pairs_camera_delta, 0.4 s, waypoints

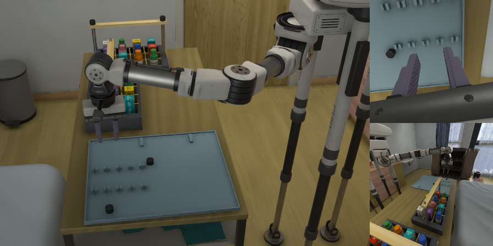R -220 40 1323, 0 81 58, -98 13 -18, 34. Base. Camera 959, 0 -82 -58

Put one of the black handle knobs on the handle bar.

position x=+9 y=+148 z=-62 rotation rx=-0.5 ry=-2.1 rz=-1.1 | base forward=+0 left=+0 turn_left=+0.0
